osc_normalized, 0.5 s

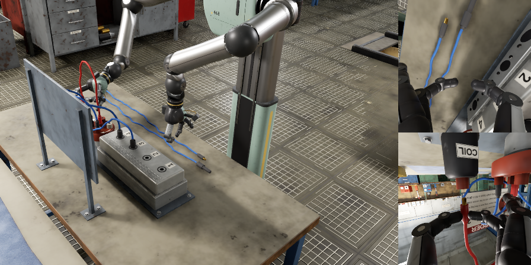R 656 -293 1017, 90 40 -18, -41 91 -1, 8, tips 0 -13 129, 23 78 145, 0 13 130, -23 78 145. L 479 107 961, 1 2 -100, 92 39 2, 21, tips 0 20 129, 23 -102 130, 0 -19 131, -23 -102 129. Base. Camera 1306 1122 1838, -58 -61 -54, -75 66 5

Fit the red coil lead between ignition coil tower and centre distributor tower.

[-0.001, 0.004, -0.004, 0.000, 0.000, 0.000, 1.00, 0.000, 0.000, 0.000, 0.000, 0.000, 0.000, 0.000, 0.000, 0.000, 0.000, 0.000, 0.000, -0.159, 0.338, -0.127, 0.469, 0.183, -0.306, 0.66, 0.000, 0.000, 0.000, 0.000, 0.000, 0.000, 0.000, 0.000, 0.000, 0.000, 0.000, 0.000, 0.000, 0.000, 0.000]
